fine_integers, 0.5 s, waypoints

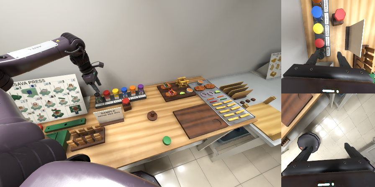R 362 -505 269, 0 0 -100, 0 -100 0, 110. L 485 463 204, 8 -14 -99, -88 -47 0, 62. Base. Head 20 44. Camera 131 29 619, 67 25 -70, 34 -94 0
36174,-50525,26920,-31410,7,38,11000,48479,46280,20432,26237,-15667,2072,6162,0,0,0,3518,7752

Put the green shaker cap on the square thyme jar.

36215,-50520,26909,-31390,3,35,11000,45104,32259,18432,24420,-18549,1435,6162,8,-10,-7,3513,7752
